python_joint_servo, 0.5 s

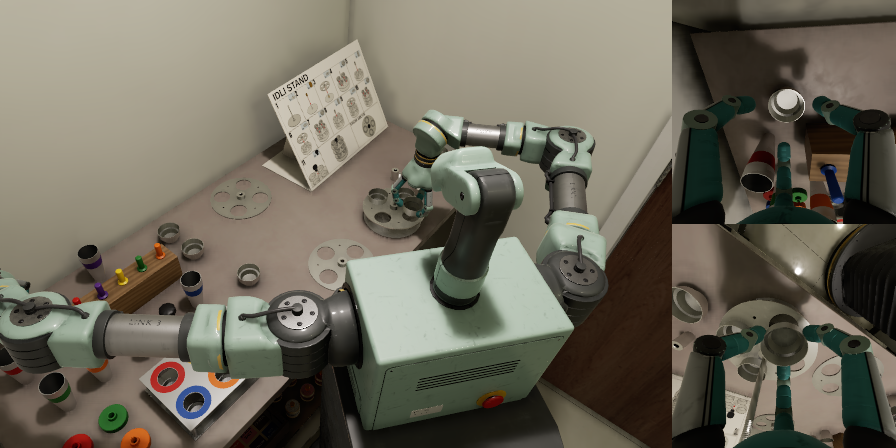R joints 92 35 -97 98 -120 98 82, 525 -161 90, 4 3 -100, -66 75 -1, 48, tips 0 -31 146, 28 16 146, -28 15 146. L joints 87 83 -94 51 -120 98 -86, 342 769 76, 1 8 -100, 91 -41 -2, 73, tips 0 45 146, 39 -22 146, -39 -22 147. Torso joints 360. Base. Camera -335 273 969, 67 -18 -72, -21 -98 4
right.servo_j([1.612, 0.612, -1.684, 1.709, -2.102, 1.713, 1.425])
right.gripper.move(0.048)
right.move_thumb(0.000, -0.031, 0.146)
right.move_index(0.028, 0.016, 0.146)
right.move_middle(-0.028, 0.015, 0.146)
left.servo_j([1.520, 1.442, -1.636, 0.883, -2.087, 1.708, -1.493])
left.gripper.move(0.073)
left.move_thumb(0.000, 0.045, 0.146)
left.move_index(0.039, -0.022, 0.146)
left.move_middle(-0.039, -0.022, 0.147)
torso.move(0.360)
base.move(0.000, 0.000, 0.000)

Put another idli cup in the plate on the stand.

right.servo_j([1.574, 0.609, -1.688, 1.692, -2.113, 1.687, 1.434])
right.gripper.move(0.033)
right.move_thumb(0.000, -0.024, 0.144)
right.move_index(0.019, 0.009, 0.143)
right.move_middle(-0.020, 0.010, 0.144)
left.servo_j([1.523, 1.444, -1.635, 0.890, -2.092, 1.712, -1.490])
left.move_middle(-0.039, -0.023, 0.147)
